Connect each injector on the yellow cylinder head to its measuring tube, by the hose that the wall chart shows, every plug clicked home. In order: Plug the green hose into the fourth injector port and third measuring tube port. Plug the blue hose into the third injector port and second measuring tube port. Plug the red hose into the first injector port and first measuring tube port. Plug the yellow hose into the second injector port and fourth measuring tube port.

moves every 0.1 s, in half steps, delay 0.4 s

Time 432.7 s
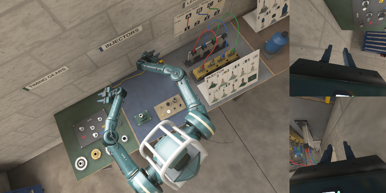C572 R476833442549553569418500558036e510778369 L373813348413550503496500400036e411763274

R500548500e500548500 L500548500e500548500
R500544500e500546500 L500544500e500546500
R500544500e501544501 L500544500e500544500
R500548500e500546500 L500546500e500548500
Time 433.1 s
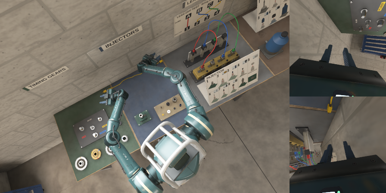C572 R476844442549553569418500558036e510788368 L373824348413550503496500400036e411773274

R500546500e501546501 L500544500e500546500
R500548500e500548500 L500548500e500548500
R501546501e500548500 L500548500e500548500
R500544500e500544500 L500544500e500544500
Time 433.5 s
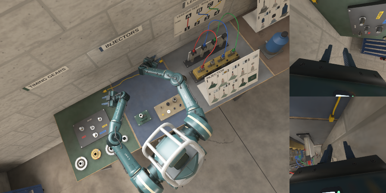C572 R476853442549553569418500558036e510798368 L373833348413550503496500400036e411783274

R500534500e504538502 L500532500e500538500
R500522500e504526502 L500520500e500526500
hold
hold
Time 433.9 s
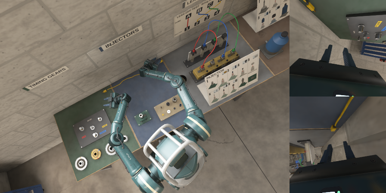C572 R476864442549553569418500558036e510808368 L373844348413550503496500400036e411794274

hold
hold
hold
R511514509 L500502500
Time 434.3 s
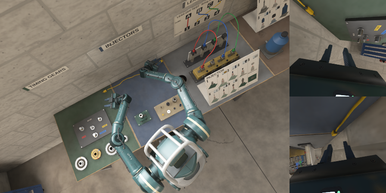C572 R476868442549553569418500558036e510814369 L373847348413550503496500400036e411799274

R523530519
R527540524
R523542519500498500500
R514538512
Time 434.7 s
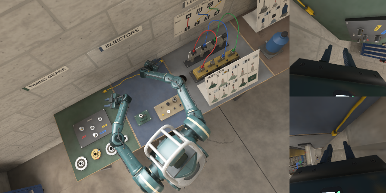C572 R476868442549553569418500558036e510814369 L373847348413550503496500400036e411799274

R507532505
R500520500
R500512500
hold
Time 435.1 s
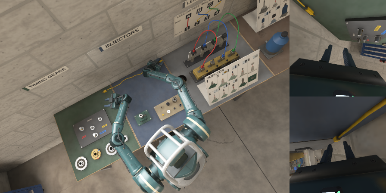C572 R481875446549553569418500558036e511818369 L373848348413550503496500400036e411799274

hold
R500502500499500499464
hold
R500502500
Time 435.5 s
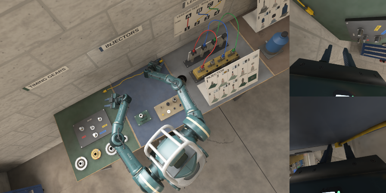C572 R482880447548553570418500557036e511821368 L373848348413550503496500400036e411799274

hold
hold
hold
hold
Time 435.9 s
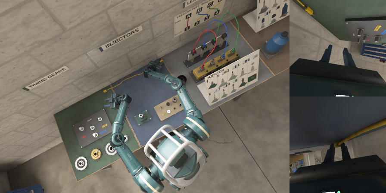C572 R482879447549553570418500557016e510821368 L373848348413550503496500400036e411799274

hold
R501478486
R500456467500500500500
R499442446501498501500
R503450429499496501500
R506464421497494503500
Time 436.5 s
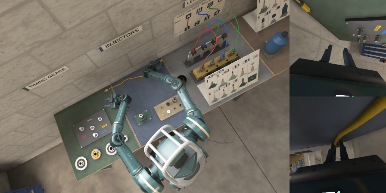C572 R482879446549553569418501557014e510821368 L373848348413550503496500400036e411799274

R507478420496494501500e539472510
R507484417496492501500
R507486417496492501500
R510486417497492503500
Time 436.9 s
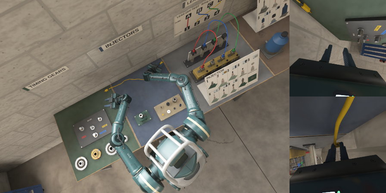C572 R482870436547553570417500555014e520813371 L373848348413550503496500400036e411799274

R510488420497492503500
R508490430497494500500
R506490442497494500500
R501494466
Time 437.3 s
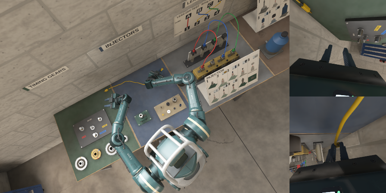C572 R483866417541556572413500550014e528808373 L373848348413550503496500400036e411799274

hold
hold
hold
hold
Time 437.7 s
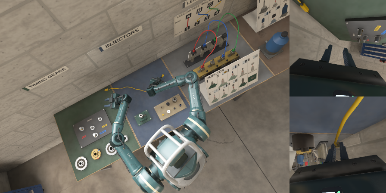C572 R484863403537558573411500545014e533807373 L373848348413550503496500400036e411799274

R499500499 L499500499
R496500498 L496500496 B500500498
R490500498500498500500 L493500493500498500500 B500500496
R487500498 L493500490 B500500495
R487500498500498500500 L492500488500498500500 B500500494
R483500497500496500500 L489500486500496500500 B500500493
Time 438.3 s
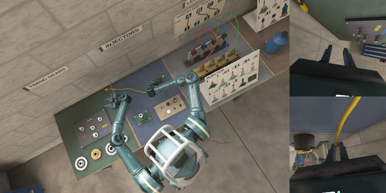C572 R484863403537558573411500545014e533807373 L373848348413550503496500400036e411799274

R480500497 L486500483 B500500491
R477502497500496500500 L486500480500496500500 B500500490
R473500495500496500500 L485498479500494500500 B500500488
R472500494500494500500 L482500476500494500500 B500500487
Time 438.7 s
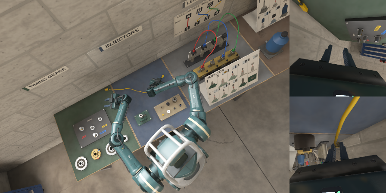C572 R483863403537558572411500545014e532807373 L373848348413550504496500400036e410799274

R469500494500494500500 L482500473500494500500 B500499486
R467500493500494500500 L478500471500494500500 B500499485
R464500494500494500500e472494498 L478500468500494500500 B499500484
R460500493500492500500 L475500466500492500500 B499500483
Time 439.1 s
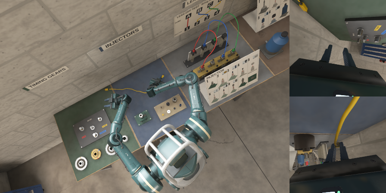C572 R483864403537558572411500545014e532808372 L373848348413550503497500400036e408798275

R457498491500492500500 L474500463500492500500 B500500482
R457500491500492500500 L472502462499492499500 B500500481
R456500493500492500500 L472502462498492499500 B500500480
R452498491502490501500 L472500458500492500500 B500500479
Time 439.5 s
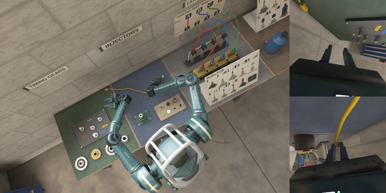C572 R484864403537558572411501546014e533807370 L373848348413550503496500400036e405797275

R452500489500490500500 L470498458500490500500e477488474 B500500478
R452502490500490500500 L468500457500490500500e479486475 B500500477
R447500490499490502500 L467500455500490500500 B500499476
R447500491499490502500 L468502452500490500500 B500499476
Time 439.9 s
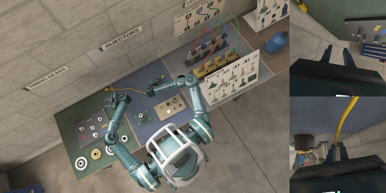C572 R483864403537558572411501545014e533807368 L373848347414550503497500400036e402796276

R446500489500490500500 L466500451500490500500 B500500476
R446500487500490500500 L465500452500490500500 B499500476
R443500489500490500500 L465500451500490500500 B499500475
R443500490500490500500 L467500451500490500500 B500500474
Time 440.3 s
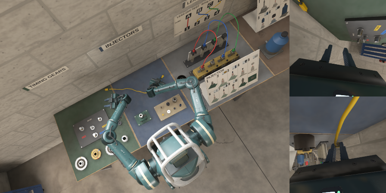C572 R483864403537558573411500545014e533808365 L373848348413550503497500400036e399794278

R443500489500490500500 L465500450500488500500 B500500474
R443500487500488500500 L462502450498488499500 B500500474
R442500489502488501500e458496488 L464500450500490500500 B500499475
R442498490502490501500 L466498448500490500500 B500499474
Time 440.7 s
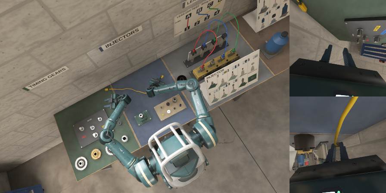C572 R483864403537558572411500545014e533809361 L373848347413550503497500400036e395793279

R443498489500490500500 L466500452500490500500 B500500475
R443500488500488500500 L466500450500488500500e479492470 B500500474
R444500487500488500500 L464502450500488500500 B500500474
R446500489500490500500 L466500452498490499500 B499500475
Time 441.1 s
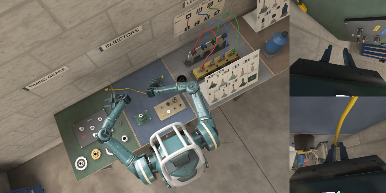C572 R483864403536558573410500545014e533809357 L373848347413550503497500400036e392792281

R446500489500490500500 L466500451498490499500 B499500476
R444500489500490500500 L467500453500490500500 B500500476
R448500489500490500500 L467502456500490500500 B500500477
R450500491500490500500 L469500457500490500500 B500499477
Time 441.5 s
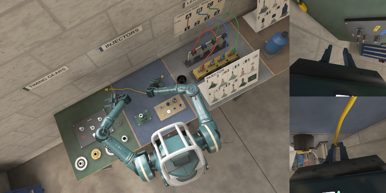C572 R483864403536558573410500544014e533810353 L372848347413550503497501400036e389791283

R451500490500492500500 L470500456500492500500 B500499478
R453500489500492500500 L473500460499492502500 B500500479
R455502491500492500500 L472502460500492500500 B500500480
R457500492500492500500 L472500461500492500500e485494473 B500500480
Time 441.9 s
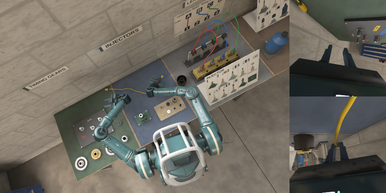C572 R482864403536558573410500545014e532811348 L372848347414550503497500400036e387791284

R458498493500492500500 L475500462500492500500 B500500481
R463500493500492500500 L477500467500492500500 B500500482
R463500491500492500500 L477502468500492500500 B500500484
R464500494500494500500 L478500470500494500500 B500500485
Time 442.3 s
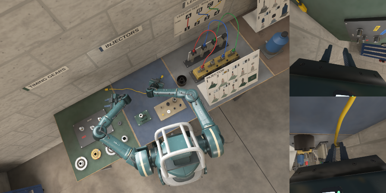C572 R482864403537558573411501545014e531812344 L372848347413550503497500400036e385792285

R468500495500494502500 L481500474500494500500 B499500486
R471500494500494500500 L482500476500494500500 B499499487
R474500495500496500500 L484500477 B500499488
R477500494500496500500 L485500479500496500500 B500500489
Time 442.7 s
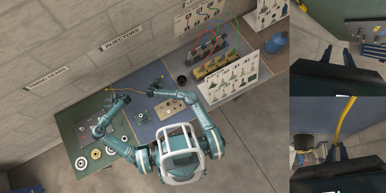C572 R483864403537558573410501545014e531813340 L372848347413550503497500400036e384791286

R480500497500496500500 L487500482498496500500 B500500490
R482498497500496500500 L488500484498496500500 B500500492
R486498498 L492500487 B500500494
R488500498500498500500 L493502491500498500500 B500500495
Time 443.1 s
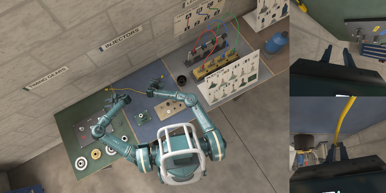C572 R483864403537558573411501545014e530813337 L373848347413550503497500400036e383792286

R490500497 L495500493 B500500496
R494500499 L497500495
hold
hold
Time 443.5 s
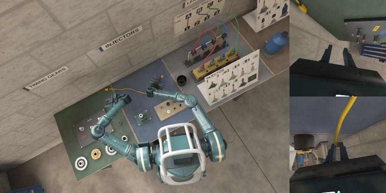C572 R483863403537558572411500545014e530814335 L373848347413550503497500400036e382792286

hold
hold
L497510522
L494524546
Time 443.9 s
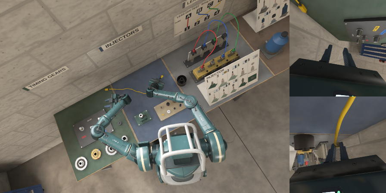C572 R483864403537558573411501545014e529814335 L373848347413550503497500400036e382792286

L490536569500502500500
L488542583
L487546591
L489548595502502500500
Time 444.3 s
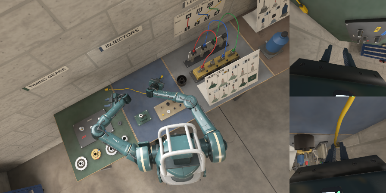C572 R483864403537558573411501545014e529814335 L372848348413550503497500400036e382793287

L489548595502504500500
L490544587
L490536571
L493524552
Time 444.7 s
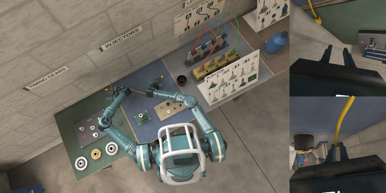C572 R483864403537558573411501545014e529814335 L370858367414550503496499400036e390797300

L496512528
L499504510
hold
hold
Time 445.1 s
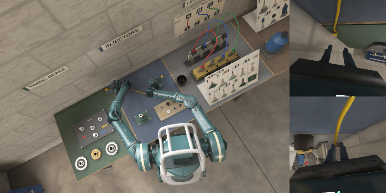C572 R483864403537558572411501545014e529814335 L368867384414550504495500400036e403807313

hold
L486512502500500500490
L471526504
L465538503
L473538504
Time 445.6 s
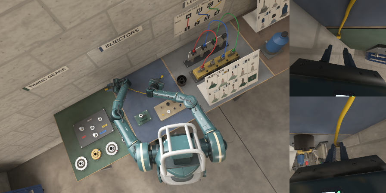C572 R483864403537558573411501545014e529814335 L368868386414550505495500400036e406810315

L483534504
L494528501
L500518500
L500510500
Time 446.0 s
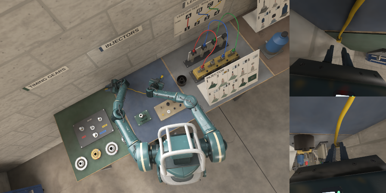C572 R482864403537558573411501545014e529814335 L363874387414550504495500400026e407814315

hold
L500502500
hold
L500500500500500500474
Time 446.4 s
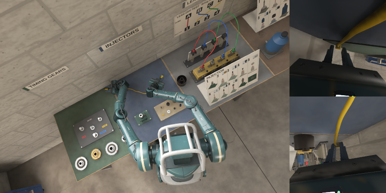C572 R483864403537558573411501545014e529814335 L361879387414550505495500400026e410819316

hold
hold
hold
hold
hold
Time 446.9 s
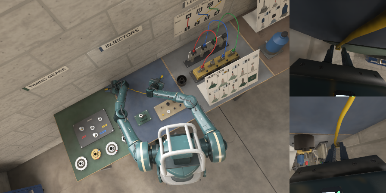C572 R483864403537558573411501545014e529814335 L361880387414550505495500400021e410819316

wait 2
R500496500 L500496500
R500488500e500488500 L500488500e498488500
R500474500e500474500 L500474500e498476500
R500460500e500464500 L500460500e498464498
R500450500e502454500 L500450500e496454497
R500456500e500458500 L500456500e498456500
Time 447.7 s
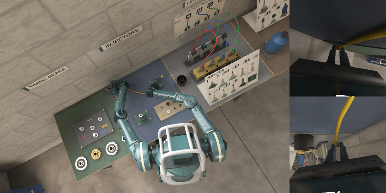C572 R483863403537558573411501545014e529814335 L361879387414550505495500400013e410819316

R500462500e500462500 L502462500e498462500
R500468500e500468500 L502468500e500468498
R500462500e500462500 L500462500e500462500
R500466500e500464500 L500466500e502464500
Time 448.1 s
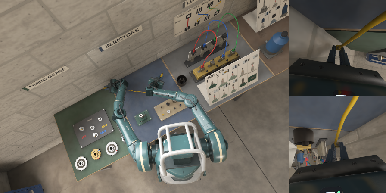C572 R482856403537558572411501545014e529807335 L361872387414550505495500400013e409812316

R500466500e500466500 L500466500e500466500
R500466500e500466500 L500466500e500466500
R500464500e500464500 L500464500e500464500
R500466500e500466500 L500466500e502464500
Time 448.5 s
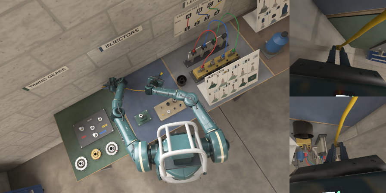C572 R482848403537558572411501545014e529799335 L361864387414550505495500400013e409804316

R500464500e500464500 L500464500e500464500
R500464500e500464500 L500464500e500464500
R500464500e500464500 L500466500e500466500
R500468500e500468500 L500468500e500468500
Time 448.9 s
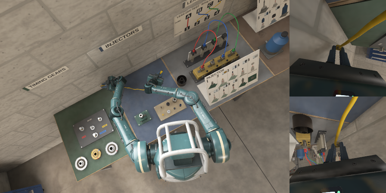C572 R482840403537558573411501545014e529792335 L361856387414550505495500400013e409796316

R500468500e500468500 L500468500e500468500
R500470500e500468500 L500468500e502466498
R500476500e498470498 L500476500e506472501
Le508482501
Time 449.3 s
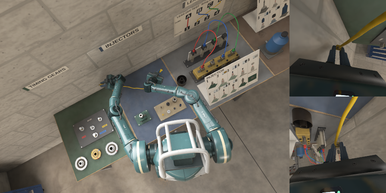C572 R482833403537558573411501545014e529784335 L361849387414550505495500400013e409789316

hold
R500500500
hold
L500496500
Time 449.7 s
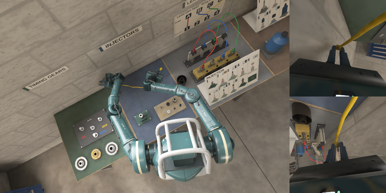C572 R482827403537558573411501545014e529777335 L361842387414550505495500400013e409782316

hold
hold
R514494490495506509500 L520492487503498492500
R529488478491514519500 L542482472505494480500
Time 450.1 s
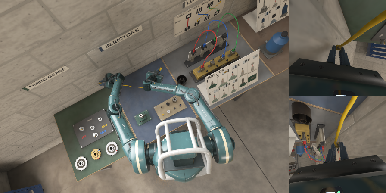C572 R482827403537558573411501545014e529777334 L361843387414550505495500400013e410782316

R545480468486522528500 L564472458508492471500
R554478461481528536500 L580468450509490465500
R558474458480530540500 L589464444507488461500
R559472456480532540500 L593462444508488459500
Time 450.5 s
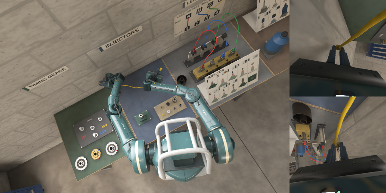C572 R483826402536560571411499546014e530776335 L363842386415552505495501400013e408780316

R557472455478532539500 L592462446510488457500
R556472457478532539500 L594460446510486455500
R554474457480530540500 L596458449508486455500
R552474457480530540500 L595456455508486455500e473484462
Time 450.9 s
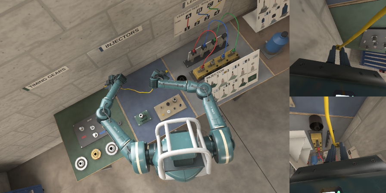C572 R493822394531575558423484562014e547773341 L378835376429570503502507400013e396770307

R555474455478530539500 L595456459511486453500e477484464
R552472457478530539500 L594454463511486453500e479486465
R552472457478530539500 L592454464511488453500
R550470458478530539500 L589452470510488455500
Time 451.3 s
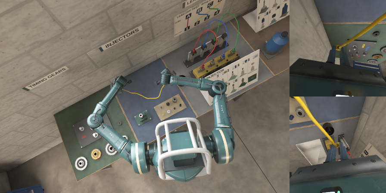C572 R504816385518589541445474579014e565774342 L397827365453588503514511402013e387765297

R550470458478530541500e587514468 L586452474511486453500
R550470458478530539500 L586450476511486453500
R550468458480530540500 L584450477510488455500
R548468458480530540500 L582452477510488457500
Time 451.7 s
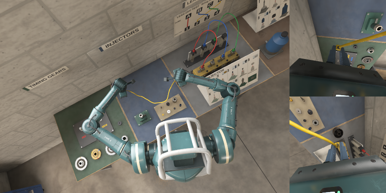C572 R515810376498596527471474592014e583778339 L415818357483598507527512404013e383762290

R550468460478530539500 L580452479508488457500
R547470464481528538500 L573454480508488459500
R536474471484522530500 L559462484509490467500
R525480479489516521500 L544472488506494475500
